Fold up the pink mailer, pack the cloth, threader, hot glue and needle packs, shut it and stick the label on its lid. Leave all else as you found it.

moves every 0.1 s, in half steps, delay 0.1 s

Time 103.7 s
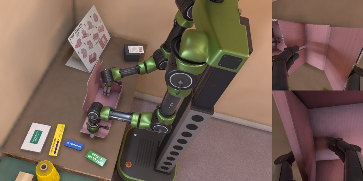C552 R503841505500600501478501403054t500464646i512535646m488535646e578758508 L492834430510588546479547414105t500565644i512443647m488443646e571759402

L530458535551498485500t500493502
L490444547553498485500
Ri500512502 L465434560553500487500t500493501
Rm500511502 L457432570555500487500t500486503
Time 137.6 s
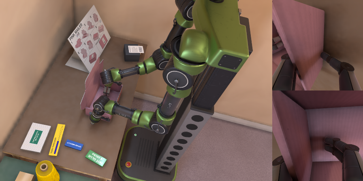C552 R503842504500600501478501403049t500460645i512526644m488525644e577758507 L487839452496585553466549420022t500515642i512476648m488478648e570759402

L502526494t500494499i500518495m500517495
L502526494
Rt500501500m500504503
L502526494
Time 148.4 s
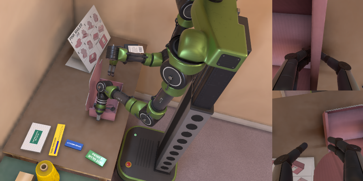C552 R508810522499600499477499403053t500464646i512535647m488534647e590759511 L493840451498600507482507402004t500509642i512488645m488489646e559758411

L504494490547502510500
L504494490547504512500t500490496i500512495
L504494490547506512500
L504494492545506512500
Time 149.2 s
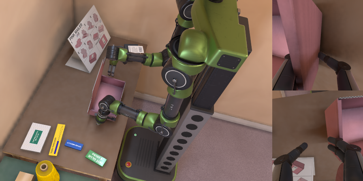C552 R508809522499600499477499403053t500464646i512535647m488534647e590759511 L494839450491586550476547415004t500508642i512487645m488488646e576758398

L502518500
L502518500
L502514500
L502512500
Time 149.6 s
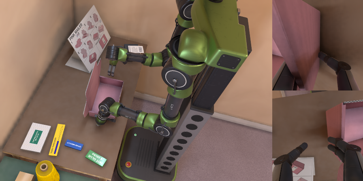C552 R508810522499600499477499403053t500464646i512535647m488534647e590759511 L494841450491585552476548416004t500509642i512487645m488489646e577758399

hold
L502512500
hold
Lt500493498i500514494
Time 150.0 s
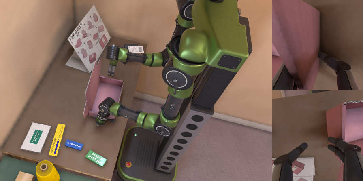C552 R508809522499600499477499403053t500464646i512535647m488534647e590759511 L494842450490585552475548416004t500508641i512487645m488488646e576758399

hold
hold
R498488494506494498500
R495478484512488497500
R492466468512488497500
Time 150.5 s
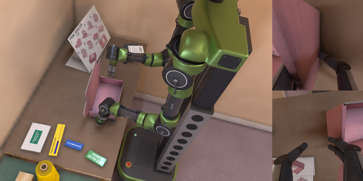C552 R508809522499600500478500403053t500464646i512535647m488534647e590759511 L494842450490585552475548416004t500508641i512487645m488488646e576758399

R492462452
R491470438502494502500
R489484430498492504500
R489510432498494504500 Lt500494499m500516492
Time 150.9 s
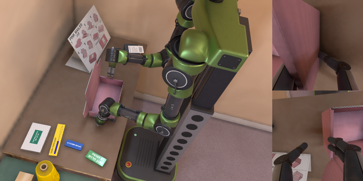C552 R506804514500600505484505401053t500464646i512535647m488534647e588759511 L494842450490585552475548416004t500508642i512487645m488488646e576758399

R491534442498498502500
R494562458500502498500 L504504498
R497586476500504496500 L504496498
R498600490500504496500 L502490498
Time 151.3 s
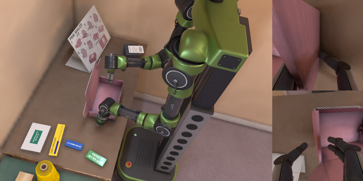C552 R505808506499600505485504401053t500464646i512535647m488534647e586759510 L494842450490585552475548416004t500508642i512487645m488489646e576758399

R500604498 L502484498
R504594500 L502482500
R506582502 L502482500
R504568504 L504488500
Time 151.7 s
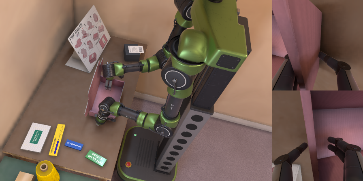C552 R504824505501600505483505402053t500464646i512535647m488534647e583759509 L494840449490585552475548416004t500509643i512488645m488489646e577758398

R502558504 L502492500
R502550504 L502494500502500500500
R502546504 Lt500489496i500511495
R502542504
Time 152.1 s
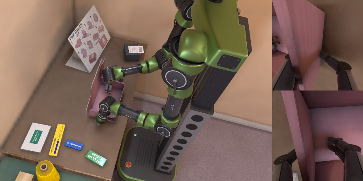C552 R505834505501600504483505401054t500464646i512535647m488535646e582758509 L494839449490586551476547415006t500512644i512490644m488490645e577758398

R504538504 Li500509496m500513493
R504534502m500497500
R504528502
R502522502m500496501 Lt500483493i500507498m500511494
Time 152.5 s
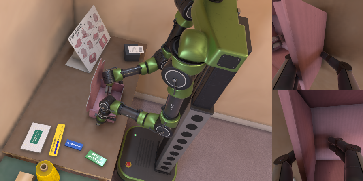C552 R505840505500600504484504401055t500464646i512535646m488537646e581758508 L494839449490587549476546414008t500516645i512490644m488491645e577758398

R504518502m500496501 L500496500t500481492
R504518504m500496501 L500500500
Ri500501501m500496501 L500506500
R504516504506502498500 L500512500
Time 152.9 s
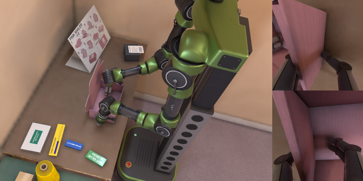C552 R504841505500600503484503401053t500464646i512533646m488535646e580758508 L494839449491586550476546415008t500516646i512490644m488491645e577758398

Ri500502502m500496502 L500518500t500483492i500507497
L500520500
Rm500495502 L500524500
Ri500503502 L500524502t500482492i500509498m500510496
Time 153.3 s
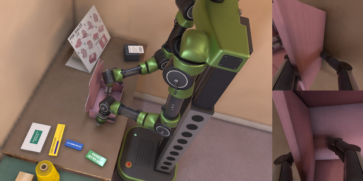C552 R505841505499600503483503401053t500464646i512533646m488535646e580758508 L494840449490586549476546414008t500515644i512489643m488491645e576758399

L500526502
Ri500504501
hold
Ri500505501
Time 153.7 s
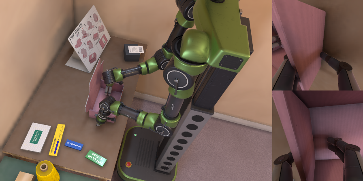C552 R505841505499600503483502401053t500464646i512533646m488535647e580758508 L494840449490587549477545414008t500513644i512488644m488490645e576758399

hold
hold
Rt500499500i500507502m500497501 L502508496510506500500t500491497i500505499m500506498
Ri500508502 L504494492510508500500t500501500i500499500m500501500
Ri500508501 L504486490t500501500i500499500m500499500
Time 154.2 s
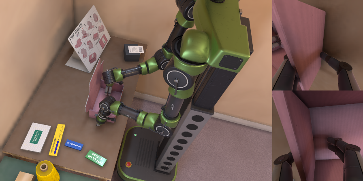C552 R505841505499600503483502401053t500464646i512533646m488535647e580758508 L494840449490587548477545414008t500513644i512488644m488490645e576758399

R504516504i500508501 L504478492t500502500i500498500m500497500
R504500504i500508501 L504464492t500503500i500497500m500497500
R504480504i500509501m500496501 L502452496t500508501i500491501m500490500
R504448504 L502430500t500517501i500480502m500479500
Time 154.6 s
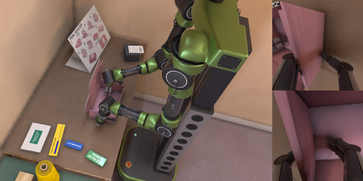C552 R505841505500600503484502401055t500464645i512535647m488536647e581758508 L494837448492585551474548416015t500516644i512484644m488485646e578758398

R502412502i500502500m500498500 L500412502t500524501i500474502m500468499
R502388500i500496499m500502499 L502402500t500528501i500471501m500470500
R502382502500498500500i500494499m500503499 L502406496500502502500t500529500i500472500m500473500
R497394514496490498500 L485428473494508502500t500528500i500473500m500480501
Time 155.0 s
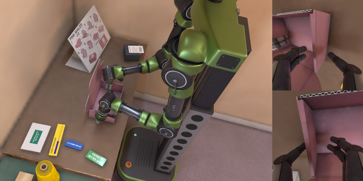C552 R505830506501600505483505402056t500464645i512541647m488533647e583759509 L494825448491585552474549417066t500541646i512458647m488457646e581758397

R491410530490480496500 L463454448490516504500t500522500i500481500m500481501
R484418549484468497500 L440472421484522507500i500488499
R479416559480460497500 L429480405481528511500t500508499i500493499m500490499
R479410563478456499500 L423480398479532511500m500495499
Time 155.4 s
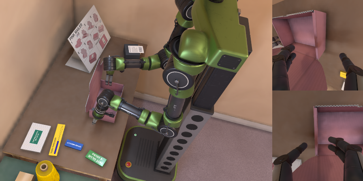C552 R503814509502600500492500400055t500464645i512536646m488535647e585759510 L490815441493587549467545417123t500571646i512431647m488431647e580758398

R481408565478454501500 L419480396477536511500
R483406565478452503500 L411476404473540511500
R481406565478450503500 L402474415471546513500
R477404563478448505500 L389470437469550514500
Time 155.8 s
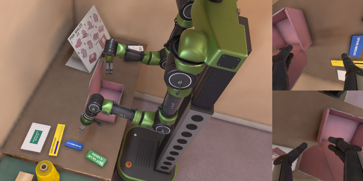C552 R500802518503599489513489401055t500464645i512536646m488536647e586759511 L479813427496591542452535419126t500574645i512427646m488427647e573759402

R473404559478448507500 L378466460469554512500
R471406557478448509500 L371464482468554510500
R469406556477446511500 L370462496468554510500
R467406554477446513500 L370462506468554508500
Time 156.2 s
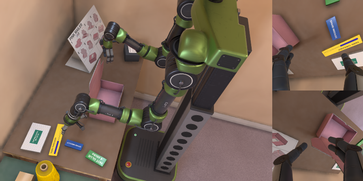C552 R496785528505597477544477413055t500464645i512536646m488536647e580758513 L458807417500597525427517434126t500574645i512426646m488427647e556758404

R465404554477444515500 L370460510468554508500
R464404552477444517500 L370460512470554503500
R464404552477444517500 L370458512470552503500
R466406550477446519500 L371458514470552501500
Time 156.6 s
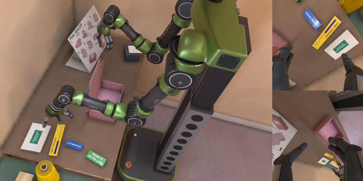C552 R490770536507594466569471434055t500464645i512536646m488536647e568756519 L437802417502600507410505457126t500574645i512426646m488427647e537753408

R468410548477448519500 L377460514470552499500
R474422541479456517500 L393464513474546499500
R480438533483464515500 L414468510480538499500
R489460521489476511500 L446478505488524501500
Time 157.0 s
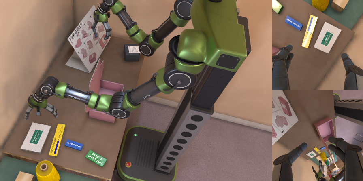C552 R485757543509590458586471457055t500464645i512536646m488536647e557751528 L419797419503600492402501481126t500574645i512426646m488427647e518744412

R496478510
R500490502498496502500
hold
hold
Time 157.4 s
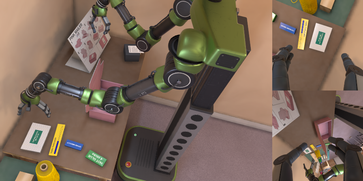C552 R482751547510588453592474471055t500464645i512536646m488536647e553748533 L410793420502599485400501494126t500574645i512426646m488427647e512739413

L502500500500500500500
hold
B499503498
L502498500 B496514491
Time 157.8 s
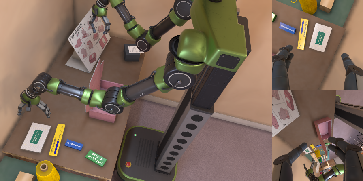C552 R482751547510588453592474471055t500464645i512536646m488536647e553748533 L410793420502599485400501495126t500574645i512426646m488427647e512739413

B491528481
B487542472
B485552466
B484558463
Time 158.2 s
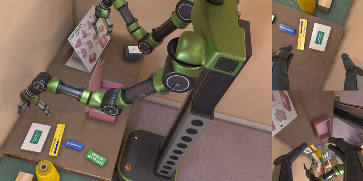C552 R488751543508588452591474467055t500464645i512536646m488536647e558748524 L409793420501599484400501499126t500574645i512426646m488427647e511740407

B483559462
L498500502 B484554465
B487545470
B491532478
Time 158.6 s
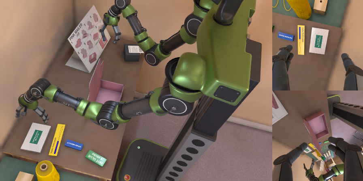C552 R499750527503588453587474457055t500464645i512536646m488536647e567748504 L408793413499599485400501510126t500574645i512426646m488427647e508739392

B495517488
hold
hold
hold
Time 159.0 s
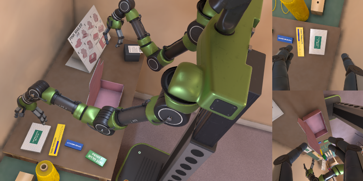C552 R503750522501588453585474453055t500464645i512536646m488536647e570748496 L407793412499599485401501514126t500574645i512426646m488427647e506739387

hold
hold
hold
hold
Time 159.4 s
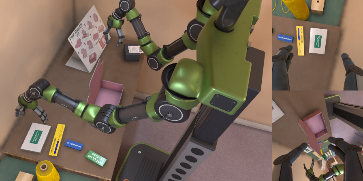C552 R503751524501588452585474454055t500464645i512536646m488536647e570748496 L407793414498599484401501514126t500574645i512426646m488427647e506739387

hold
R502500501
hold
hold
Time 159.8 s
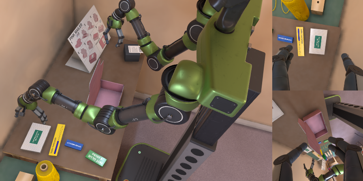C552 R503751523501588452585474454055t500464645i512536646m488536647e570748496 L407793413499599485401501514126t500574645i512426646m488427647e506739387

hold
hold
R501502498 L501502498
R502514500e498514500 L502514500e496512501
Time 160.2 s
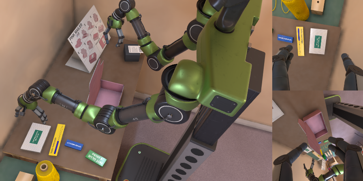C552 R503751523501588452585474454055t500464645i512536646m488536647e570748496 L407793413499599485401501514126t500574645i512426646m488427647e506739387

R502532500e498532500 L502532500e496530501
R502552500e498548500 L502550500e496546501
R501566498e501558498 L502566500e496552501
R501564498e501558498 L501564498e496554501
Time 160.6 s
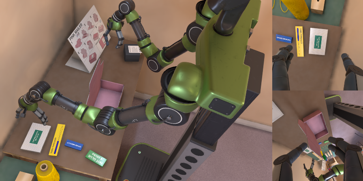C552 R503755523501588452585474454055t500464645i512536646m488536647e570752496 L407798413499599485401501514126t500574645i512426646m488427647e506743387

R501562498e500558498 L501562498e496554501
R501554498e498556500 L501554498e496554501
R502554500e497556503 L501554498e496554501
R502554500e497556503 L502554500e496554501
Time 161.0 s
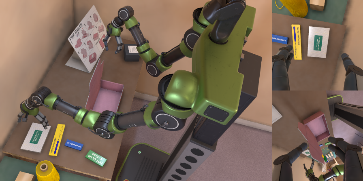C552 R503765523501588452585474454055t500464645i512536646m488536647e571762495 L407808413499599485401501514126t500574645i512426646m488427647e506752387

R502556500e498556500 L502556500e496554501
R501550498e497554503 L502550500e496554501
R501538498e493548506 L502538500e496550501
hold
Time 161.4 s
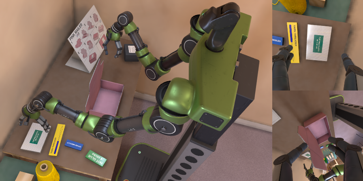C552 R503774523501588452585474454055t500464645i512536646m488536647e571771495 L407817413499599485401501514126t500574645i512426646m488427647e506761387

hold
hold
hold
L501526504
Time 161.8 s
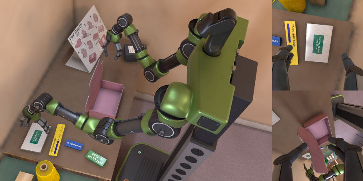C552 R503777523501588452585474454055t500464645i512536646m488536647e570775496 L407819413499599485401501514126t500574645i512426646m488427647e506766387

L500552510
L499580515
R502500500 L499590515500498500500
L502588510
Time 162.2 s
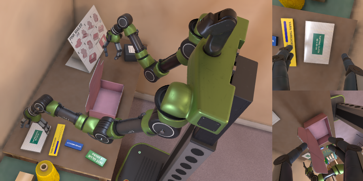C552 R503777523501588452585474454055t500464645i512536646m488536647e570775496 L407824414499599485401501514126t500574645i512426646m488427647e505765388

L503574505
L502556501
L504542499
L501524498
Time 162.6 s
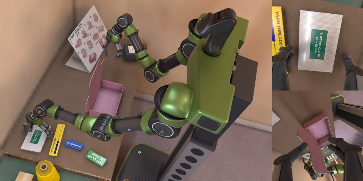C552 R503777523501588452585474454055t500464645i512536646m488536647e570775496 L407839416499599484401501513126t500574645i512426646m488427647e503762390

hold
hold
hold
hold
hold
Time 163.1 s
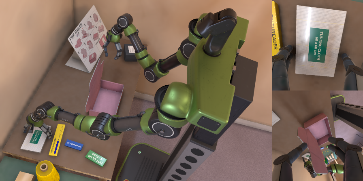C552 R503777523501588452585474454055t500464645i512536646m488536647e570775496 L407842416499599485401501513126t500575645i512426646m488426646e502761390

Lt500495500i500505500m500505500
Lt500487500i500513500m500513500
Li500512500m500513500
Lt500493500i500503500m500507501
Lt500488502i500509502m500512503
Lt500476502i500519502m500520503
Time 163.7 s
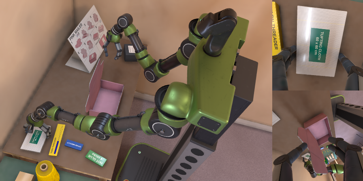C552 R503777523501588452585474454055t500464645i512536646m488536647e570775496 L407842416499599485401501513110t500563645i512438646m488434645e501761390

Lt500468501i500526502m500528503
Li500527501
Lt500471500i500528501m500526502
Lt500473500i500527501m500524502
Lt500475500i500525501m500523502
Lt500477500i500524501m500522502
Lt500478500i500523501m500521501
Lt500479501i500522501m500520502
Lt500480501i500521501m500518502
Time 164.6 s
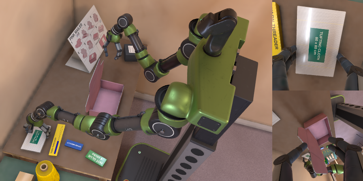C552 R503777523501588452585474454055t500464645i512536646m488536647e570775496 L407842416499599485401502513103t500558646i512439647m488438646e501761390

Lt500483501i500517501m500516502
Lt500484502m500515502
Lt500486502m500514502
Li500516502m500513502
L501498498i500515502
L501488498t500484501i500516502m500514502
L501474498t500482501i500518502m500515502
L502458500
L510440500501500504500
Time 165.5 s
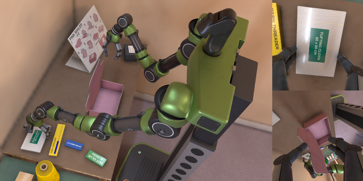C552 R503777523501588452585474454055t500464645i512536646m488536647e570775496 L407841416499599485401501513104t500559646i512439647m488439647e502762390

L521420501502500510500m500514502
L545406499505500513500
L570398499506498515500
L592398498506498515500t500484502i500517502m500513502
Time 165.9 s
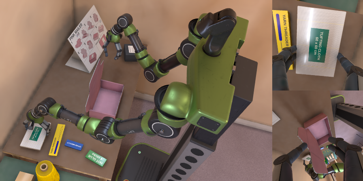C552 R503777523501588452585474454055t500464645i512536646m488536647e570775496 L409830416495599486401497513103t500559646i512439647m488439647e509767387

L606402496507496513500
L612406495506496509500
L614408494506496507500t500482501m500513501
L615410498505496505500t500480501i500518501m500515501
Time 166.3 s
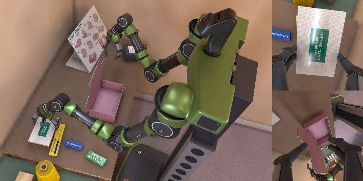C552 R503777523501588452585474454055t500464645i512536646m488536647e570775496 L424814416487599490401489511104t500560646i512440647m488439647e525777382

L618412502505496503500t500479501i500519501
L621416507506496500500t500480501
L622420509504498501500t500482501i500518501m500514502
L623424515504500501500t500483502i500517502m500513502
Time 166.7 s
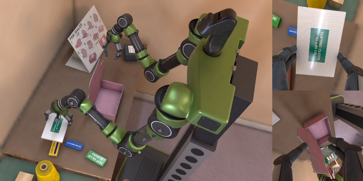C552 R503777523501588452585474454055t500464645i512536646m488536647e570775496 L440802416485599492401485509103t500559646i512440647m488439646e537782379

L625430521504500499500t500484502i500516502m500512502
L627438528505500497500t500485502i500515502m500511502
L629448538505502495500t500484501
L626464551504502493500t500482501i500517501m500513501
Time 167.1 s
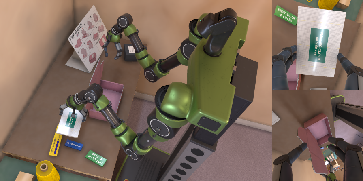C552 R503777523501588452585474454055t500464645i512536646m488536647e570775496 L462789419484599496402484508104t500560646i512440647m488439646e546784376

L624480566502502491500t500480501i500518501m500514501
L615498581501502489500t500481501
L606514593499502488500t500482502
L593530603497502488500t500484502i500516502m500512502
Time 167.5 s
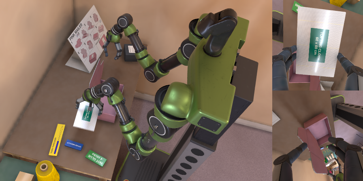C552 R503777523501588452585474454055t500464645i512536646m488536647e570775496 L479784427487599498401487509103t500559646i512439647m488439646e550784376

L581542610495502489500t500485502m500511502
L569552613494504491500i500515502
L558558616492504494500
L548566618492506494500t500482501i500517501m500513501
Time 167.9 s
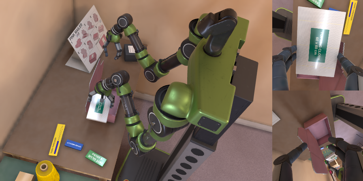C552 R503777523501588452585474454055t500464645i512536646m488536647e570775496 L495790445493600495401493510104t500560646i512439647m488439646e551783383

L538570618491506496500t500481501i500518501
L529576616490508494500m500514502
L520580615490508494500t500482501m500513502
L514580606492508494500t500483502i500517502m500512502
